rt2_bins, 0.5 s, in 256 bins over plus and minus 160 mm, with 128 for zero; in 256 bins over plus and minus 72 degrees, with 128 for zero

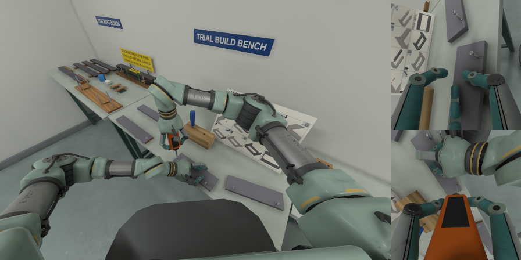R 471 62 182, 1 -1 -100, 21 98 -1, 36, tips 0 -29 145, 28 14 145, -14 11 145. L 400 -55 35, 17 -80 -57, -91 10 -41, 31, tips 0 21 144, 23 -13 146, -19 -13 145. Base. Camera 106 -4 618, 70 -5 -71, -7 -100 0

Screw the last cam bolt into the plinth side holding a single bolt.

0 127 128 131 128 128 128 217 128 128 128 128 128 128 128 128 128 128 128 128 128 128 128 189 128 128 128 128 128 128 128 128 128 128 128 128
